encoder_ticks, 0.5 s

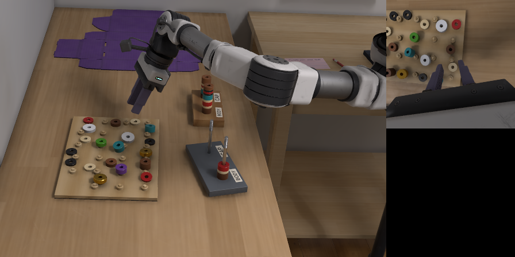R joints -42 104 93 98 101 81 -84, 840 -33 66, 38 17 -91, 42 -91 0, 35. Torso joints 580. Base. Camera 570 1344 866, 7 -85 -52, -99 -12 6
1573,3228,3109,3168,3200,2973,1097,35,580,0,0,2048

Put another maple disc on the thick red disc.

1579,3215,3128,3173,3221,2962,1085,35,580,0,0,2048
